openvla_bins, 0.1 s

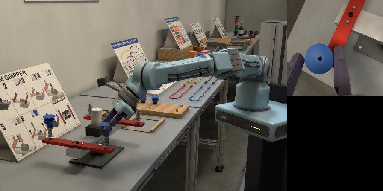R -116 82 1141, -68 73 1, -24 -24 94, 48. Base. Camera 511, 1 -97 -25

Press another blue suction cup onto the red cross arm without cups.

131 118 127 128 128 128 169 128 128 128
